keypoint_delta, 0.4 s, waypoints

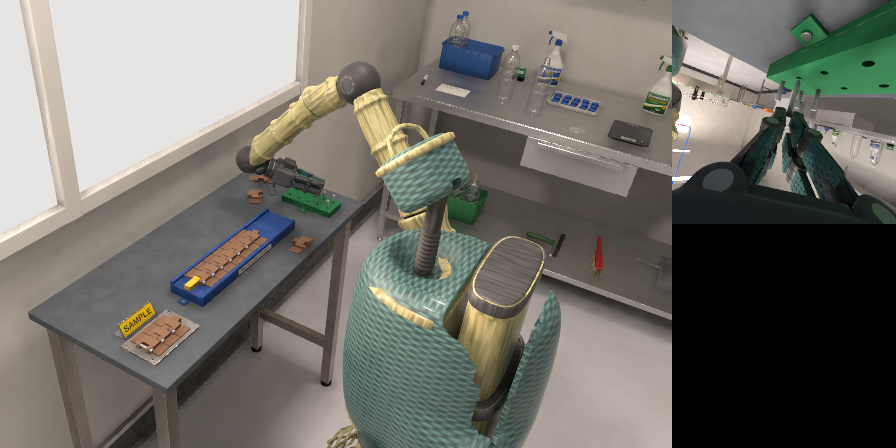R 26 1008 1740, 94 35 1, -1 0 100, 8. Base. Camera 1100, 5 55 83, 100 -9 0

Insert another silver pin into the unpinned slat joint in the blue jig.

R498445462473550492476550476 B500500500
